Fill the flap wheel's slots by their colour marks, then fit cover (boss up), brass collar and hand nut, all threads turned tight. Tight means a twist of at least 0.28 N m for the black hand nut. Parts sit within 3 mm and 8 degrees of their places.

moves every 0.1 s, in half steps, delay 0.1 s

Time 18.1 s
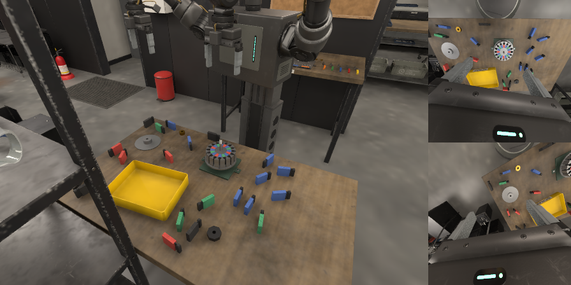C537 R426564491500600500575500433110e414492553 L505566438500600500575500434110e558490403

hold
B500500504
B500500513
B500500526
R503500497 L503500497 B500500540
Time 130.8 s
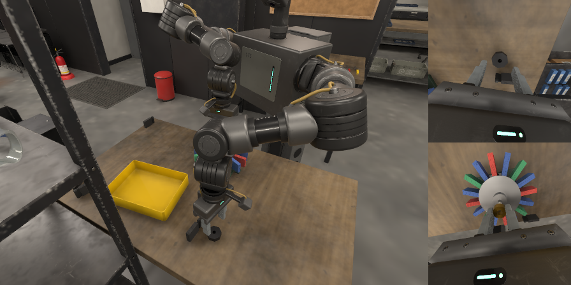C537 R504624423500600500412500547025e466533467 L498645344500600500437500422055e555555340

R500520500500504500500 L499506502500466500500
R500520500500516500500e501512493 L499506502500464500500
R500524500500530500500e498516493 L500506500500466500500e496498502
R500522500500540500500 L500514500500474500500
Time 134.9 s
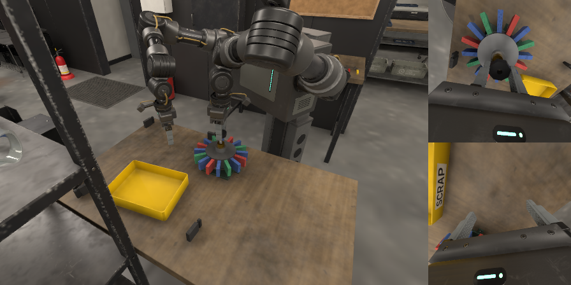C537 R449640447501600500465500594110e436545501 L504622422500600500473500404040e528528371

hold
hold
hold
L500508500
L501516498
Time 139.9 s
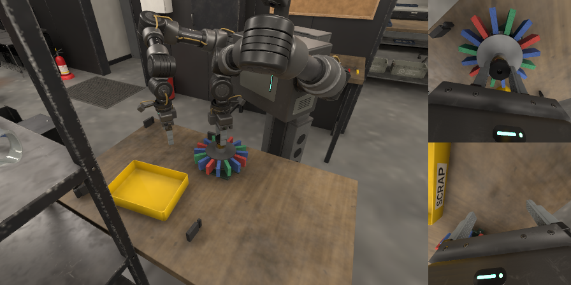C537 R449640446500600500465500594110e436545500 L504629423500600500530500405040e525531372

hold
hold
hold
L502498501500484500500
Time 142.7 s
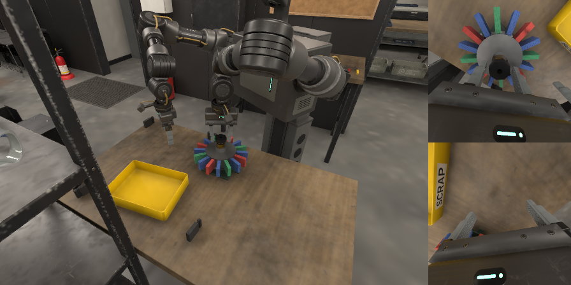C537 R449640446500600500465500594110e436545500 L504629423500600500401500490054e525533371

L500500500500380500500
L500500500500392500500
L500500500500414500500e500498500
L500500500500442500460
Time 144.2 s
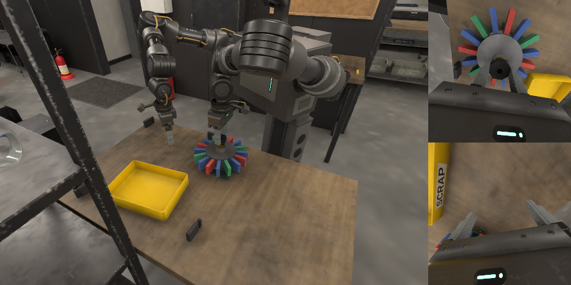C537 R449640446500600500465500594110e436545500 L504629423500600499453499412040e525533371

L500500500500590500500e501498498
L500500500500608500500
L500500500500618500500
L500500500500620500500e503496500
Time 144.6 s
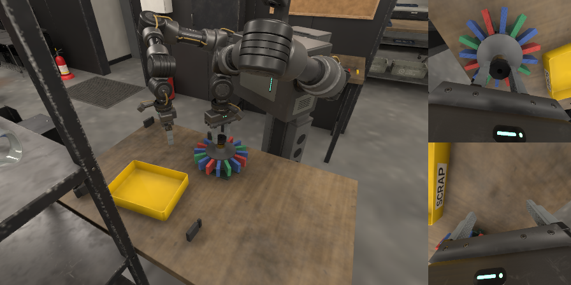C537 R449640446500600500465500594110e436545500 L504629423500600500410500457040e525533371

L500500500500620500500
L500500500500620500500
L500500500500620500500e500498500
L500500500500620500500
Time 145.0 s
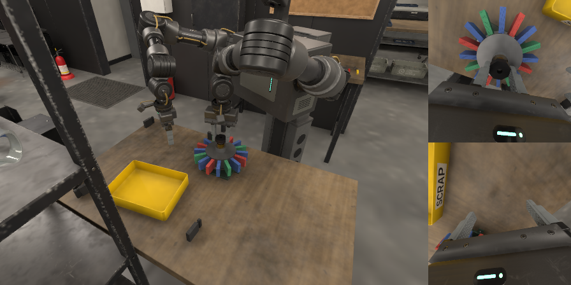C537 R449640446500600500465500594110e436545500 L504629423500600500407500538040e525533371

L500500500500622500500
L500500500500620500500e502496504
L500500500500620500500
L500500500500620500500
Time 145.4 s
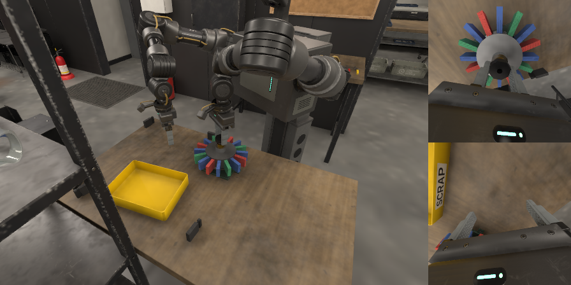C537 R449640446500600500465500594110e436545500 L504629423500600501466499594040e525532371

L500500500500622500500
L499500502500622500500e499496504
L499500502500620500500
L499500502499622502500
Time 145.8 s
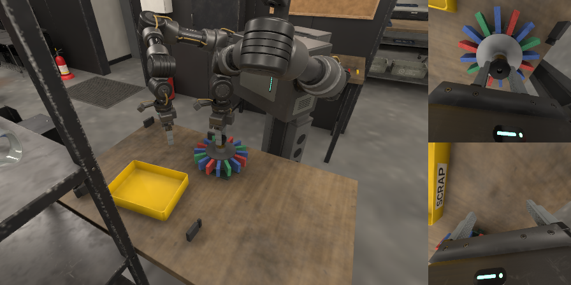C537 R449640446500600500465500594110e436545500 L504629422500600501547499588040e525532371

L499500502499620502500
L499500502500622500500e499496504
L499500502499620502500
L499500502499620502500
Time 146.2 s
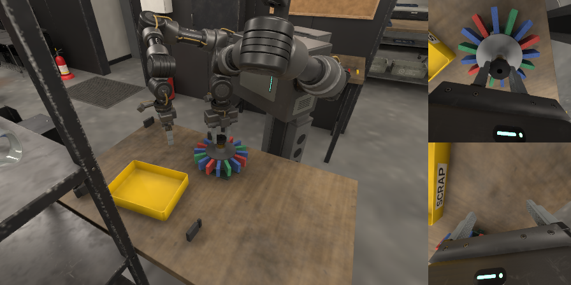C537 R449640446500600500465500594110e436545500 L504629422501600500597499524040e525532372

L499500502500620500500
L500500503500620500500e500496503
L500500503500620500500
L502500501500616500500
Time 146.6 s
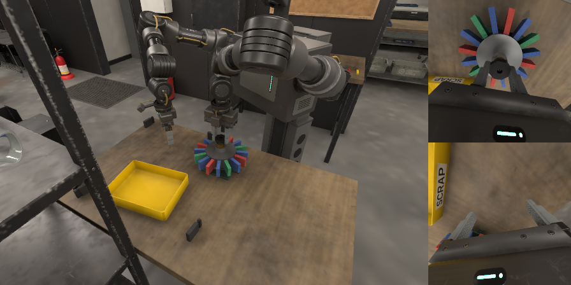C537 R449640446500600500465500594110e436545500 L504629422501600500583499444040e525531372

L502500501502598501500
L502500501500574500514e500496500
L502500501500544500500
L502500501502522501500
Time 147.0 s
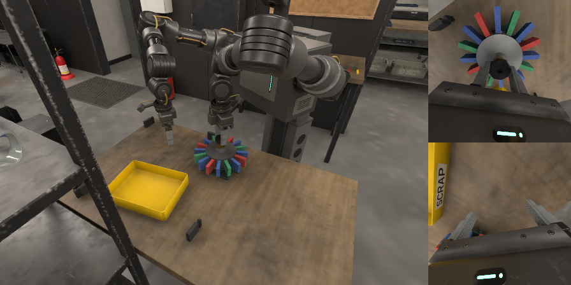C537 R449640446500600500465500594110e436545501 L504629422500600499535499406048e525531372

hold
hold
hold
hold
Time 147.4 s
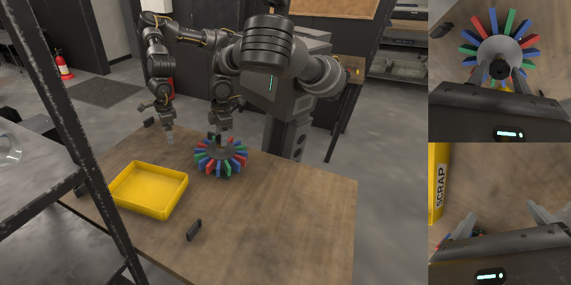C537 R449640446500600500465500594110e436545501 L504629423500600500530500405054e525531372

hold
L500500500500474500500
L500500500500444500500
L500500500500416500500
L500500500500398500500e500498503
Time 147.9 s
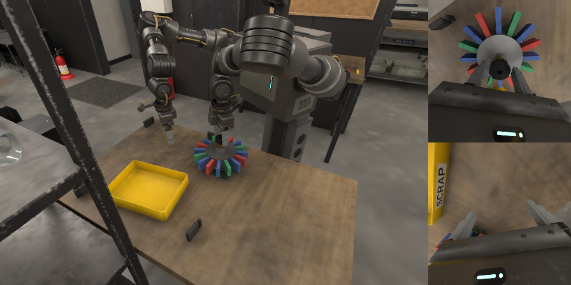C537 R449640446500600500465500594110e436545500 L504629423500600500546500411054e525531372

L500500500500388500500
L500498500500386500500
L500498500500386500500
L500500500500386500500e498502499
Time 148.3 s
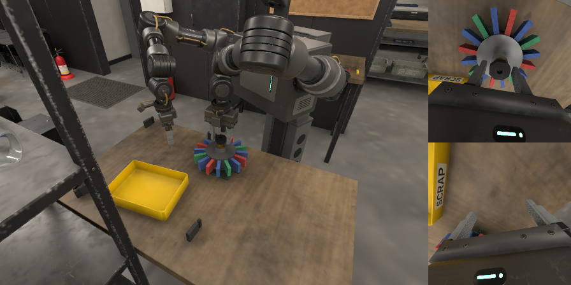C537 R449640446500600500465500594110e436545500 L504629423500600500594500465054e525532372

L500500500500386500500
L500500500500384500500e500498500
L500500500500386500500
L500500500500386500500
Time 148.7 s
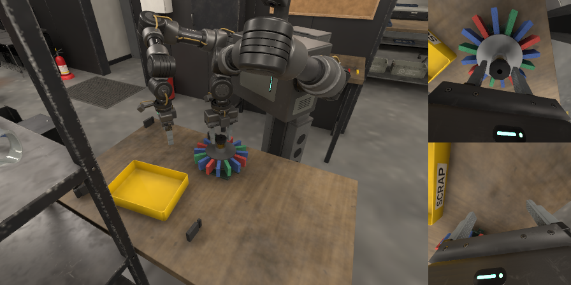C537 R449640446500600500465500594110e436545500 L504629423500600500590500543054e525532372

L502500501500386500500e501500498
L500500500500386500500
L500500500500388500500
L500500500500386500500e500502497
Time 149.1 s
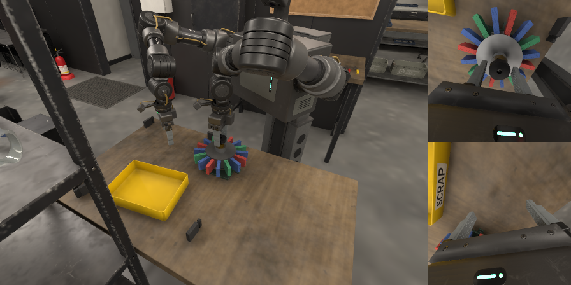C537 R449640446500600500465500594110e436545500 L504629423500600500534500594054e525532372

L500500500500386500500
L500500500500386500500e500496503
L502500501500386500500
L502498501500386500500
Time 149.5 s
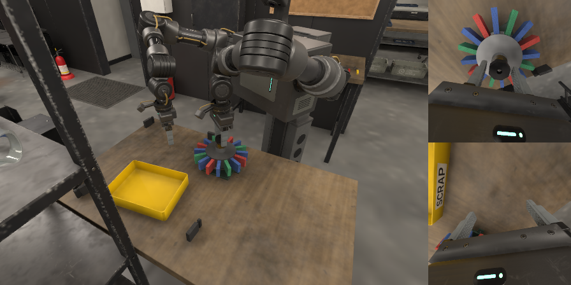C537 R449640446500600500465500594110e436545500 L504629423500600500457500590054e525533371

L500498500500386500500
L500500500500386500500e499500502
L500500500500386500500
L500500500500386500500
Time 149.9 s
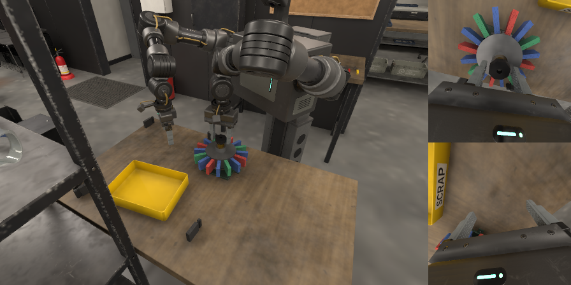C537 R449640446500600500465500594110e436545500 L504629423500600500405500532054e525533371

L500500500500386500500
L500500500500386500500e500498503
L500500500500386500500
L502500501500390500500
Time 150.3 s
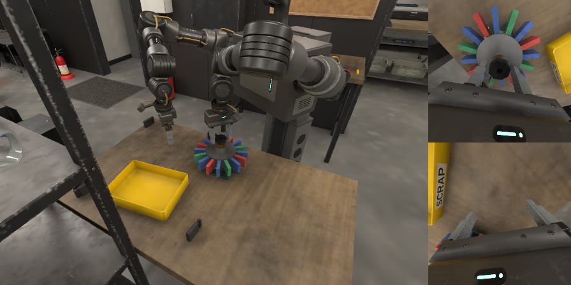C537 R449640446500600500465500594110e436545500 L504629423500600500411500455054e525533371

L502500501500408500500
L500500500500432500460
L500500500500458500460
L500500500500480500460
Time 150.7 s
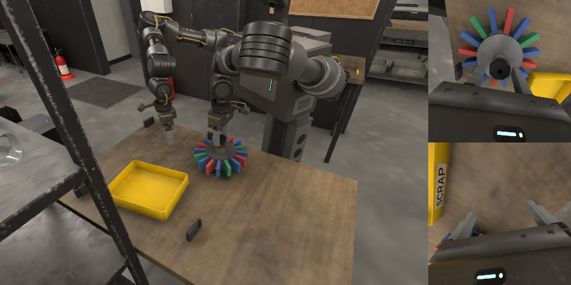C537 R449640446500600500465500594110e436545501 L504629423500600500455499411054e525534371

L500500500501494498460
Le502494501
L500500500500500500500
hold
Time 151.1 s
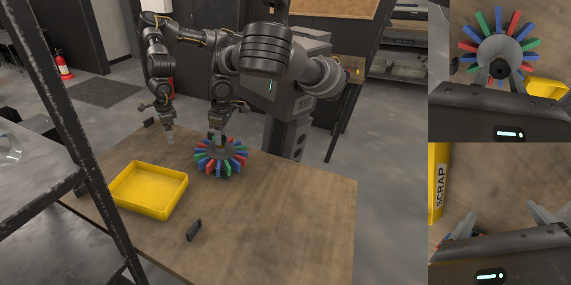C537 R449640446500600500465500594110e436545501 L504629423500600500464500407040e525533371

hold
hold
hold
L502500501500526500500
L502500501500556500500
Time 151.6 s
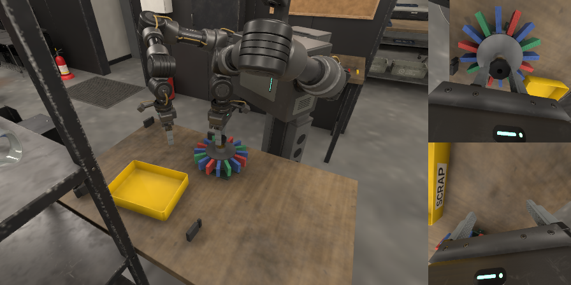C537 R449640446500600500465500594110e436545500 L504629423500600500464500407040e525533371

L500500500500584500500
L500500500500602500500
L500500500500612500500e502496501
L500500500500614500500
